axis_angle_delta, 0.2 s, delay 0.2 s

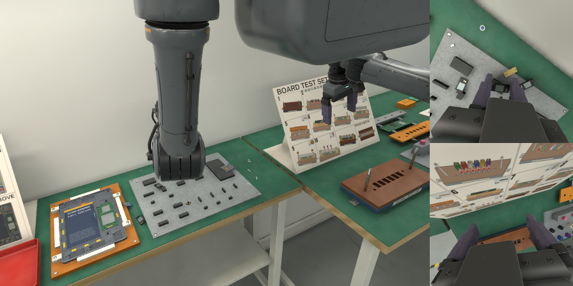R 239 -351 175, 1 -20 -98, -4 -98 20, 94. L 475 187 41, 16 7 -98, 41 -91 0, 36. Base. Camera -362 405 587, 78 -38 -49, -46 -89 -6

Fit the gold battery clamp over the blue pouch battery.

right position: -0.1 0.0 0.0
left position: -7.8 -0.7 -0.2; rotation: 0.07 0.77 -0.64 0.1; gripper: 3.1
base: 0.0 0.0 0.0
